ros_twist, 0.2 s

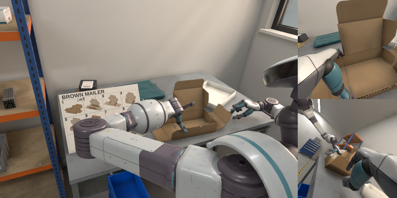R 684 -422 63, 23 73 -65, 19 62 76, 14, tips 22 34 152, 23 82 153, 8 54 90. L 720 -36 54, -4 -41 -91, -100 2 4, 119, tips 22 39 135, 29 -156 134, 5 -149 141. Base. Camera -126 542 800, 79 -35 -51, -38 -92 6

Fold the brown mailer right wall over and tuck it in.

right_twist: {linear: {x: 0.009, y: 0.128, z: 0.033}, angular: {x: 0.00, y: 0.00, z: 0.00}}
right_gripper: {position: 0.027}
right_thumb: {thumb_x: -0.002, thumb_y: 0.005, thumb_z: 0.001}
right_index: {index_x: 0.000, index_y: 0.000, index_z: 0.000}
right_middle: {middle_x: 0.000, middle_y: 0.000, middle_z: -0.005}
left_twist: {linear: {x: 0.000, y: 0.000, z: 0.000}, angular: {x: 0.00, y: 0.00, z: 0.00}}
left_gripper: {position: 0.119}
left_thumb: {thumb_x: 0.000, thumb_y: 0.000, thumb_z: 0.000}
left_index: {index_x: 0.000, index_y: 0.000, index_z: 0.000}
left_middle: {middle_x: 0.000, middle_y: 0.000, middle_z: 0.000}
cmd_vel: {linear: {x: 0.000, y: 0.000}, angular: {z: 0.00}}
